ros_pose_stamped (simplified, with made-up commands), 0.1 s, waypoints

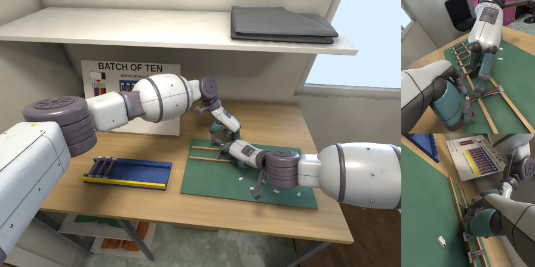R 659 -152 19, 44 -12 -89, 69 68 24, 0, tips 44 96 117, 40 136 150, 7 50 81. L 733 -95 18, -15 11 -98, 20 98 8, 3, tips 24 -40 133, 27 -73 136, 9 -55 81. Base. Head 0 46. Camera 200 0 630, 70 0 -71, 0 -100 0
right_pose: {position: {x: 0.6588, y: -0.1525, z: 0.0195}, orientation: {x: 0.399, y: 0.887, z: 0.035, w: 0.230}}
right_gripper: {position: 0.0000}
right_thumb: {thumb_x: 0.0439, thumb_y: 0.0960, thumb_z: 0.1172}
right_index: {index_x: 0.0398, index_y: 0.1360, index_z: 0.1501}
right_middle: {middle_x: 0.0074, middle_y: 0.0498, middle_z: 0.0806}
left_pose: {position: {x: 0.7329, y: -0.0954, z: 0.0177}, orientation: {x: -0.096, y: -0.991, z: -0.049, w: 0.081}}
left_gripper: {position: 0.0031}
left_thumb: {thumb_x: 0.0244, thumb_y: -0.0402, thumb_z: 0.1331}
left_index: {index_x: 0.0270, index_y: -0.0726, index_z: 0.1355}
left_middle: {middle_x: 0.0090, middle_y: -0.0549, middle_z: 0.0810}
base: {forward: 0.0000, left: 0.0000, turn_left: 0.000}
head: {pan: -0.001, tilt: 0.798}

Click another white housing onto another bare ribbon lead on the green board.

right_pose: {position: {x: 0.6586, y: -0.1557, z: 0.0042}, orientation: {x: 0.396, y: 0.892, z: 0.000, w: 0.220}}
right_index: {index_x: 0.0438, index_y: 0.1192, index_z: 0.1549}
right_middle: {middle_x: 0.0074, middle_y: 0.0498, middle_z: 0.0805}
left_pose: {position: {x: 0.7354, y: -0.0952, z: 0.0158}, orientation: {x: -0.096, y: -0.991, z: -0.049, w: 0.082}}
left_gripper: {position: 0.0050}
left_thumb: {thumb_x: 0.0244, thumb_y: -0.0392, thumb_z: 0.1331}
left_index: {index_x: 0.0269, index_y: -0.0736, index_z: 0.1355}
left_middle: {middle_x: 0.0090, middle_y: -0.0548, middle_z: 0.0820}
base: {forward: 0.0000, left: 0.0001, turn_left: 0.000}
head: {pan: 0.003, tilt: 0.800}
